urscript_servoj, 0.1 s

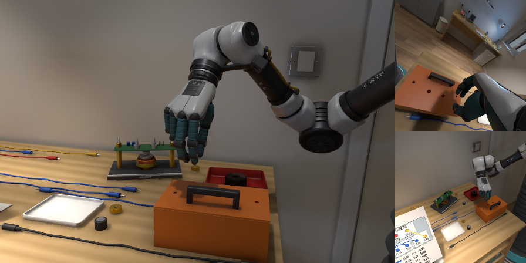R joints 24 43 121 76 -99 -26, 438 -269 967, 1 -2 -100, 46 89 -1, 21, tips 15 29 124, 24 65 125, 6 65 125, -10 40 66, -22 39 59. Torso joints 322. Base. Camera 454 262 1138, -4 -97 -23, -100 3 3
servoj([0.4128, 0.7435, 2.1145, 1.3350, -1.7299, -0.4597])
rq_move(199)
set_thumb([0.015, 0.029, 0.124])
set_index([0.024, 0.065, 0.125])
set_middle([0.006, 0.065, 0.125])
set_ring([-0.010, 0.040, 0.066])
set_little([-0.022, 0.039, 0.059])
set_torso([0.322])
set_base([0.000, 0.000, 0.0000])

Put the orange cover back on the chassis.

servoj([0.4340, 0.5654, 2.2001, 1.3298, -1.9100, -0.5023])
rq_move(186)
set_thumb([0.015, 0.026, 0.124])
set_index([0.024, 0.067, 0.126])
set_middle([0.006, 0.067, 0.125])
set_little([-0.021, 0.040, 0.059])
set_base([0.000, 0.000, -0.0003])
